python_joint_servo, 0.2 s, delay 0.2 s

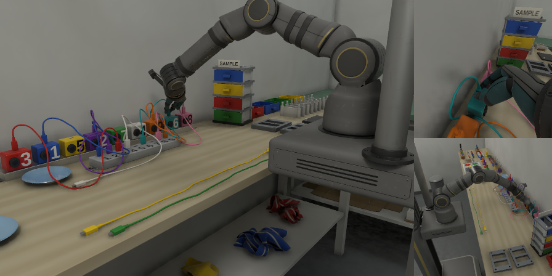R joints -2 58 14 72 97 -53 -12, 681 -12 85, 65 -1 -76, -1 -100 1, 1, tips 13 30 103, 14 49 105, 6 38 52. Torso joints 534. Base. Camera -209 860 326, 61 -74 -26, -77 -64 0
arm.servo_j([-0.041, 1.016, 0.239, 1.254, 1.690, -0.927, -0.204])
arm.gripper.move(0.001)
arm.move_thumb(0.013, 0.030, 0.103)
arm.move_index(0.014, 0.049, 0.105)
arm.move_middle(0.006, 0.038, 0.052)
torso.move(0.534)
base.move(0.000, 0.000, 0.000)

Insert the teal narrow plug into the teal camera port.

arm.servo_j([-0.044, 1.019, 0.237, 1.269, 1.686, -0.922, -0.189])
arm.gripper.move(0.000)
arm.move_thumb(0.013, 0.053, 0.093)
arm.move_index(0.020, 0.020, 0.088)
